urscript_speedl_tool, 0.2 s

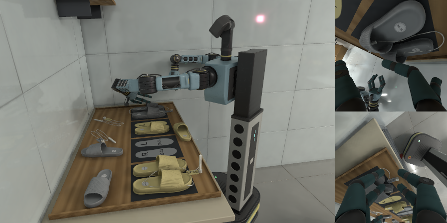R 31 454 1635, -9 97 -24, 93 0 -36, 26, tips 19 -21 131, 19 21 131, -19 21 131, -19 -21 131. L -198 482 1442, 52 65 55, -82 19 54, 66, tips 19 -10 120, 19 -92 115, -19 -92 115, -19 92 115. Base. Camera 599, -1 37 93, 100 3 0

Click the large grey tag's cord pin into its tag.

speedl(in_tool([-0.001, -0.001, 0.001, 0.00, 0.00, 0.00]), a=5) # right
rq_move(195) # right
set_thumb([0.000, 0.000, 0.000]) # right
set_index([0.000, 0.000, 0.000]) # right
set_middle([0.000, 0.000, 0.000]) # right
set_ring([0.000, 0.000, 0.000]) # right
speedl(in_tool([-0.023, -0.073, 0.051, 0.08, 0.50, 0.50]), a=5) # left
rq_move(122) # left
set_thumb([0.000, 0.181, -0.020]) # left
set_index([0.000, 0.186, 0.078]) # left
set_middle([0.000, 0.189, 0.078]) # left
set_ring([0.000, -0.187, 0.079]) # left
set_base([0.000, 0.000, 0.00])
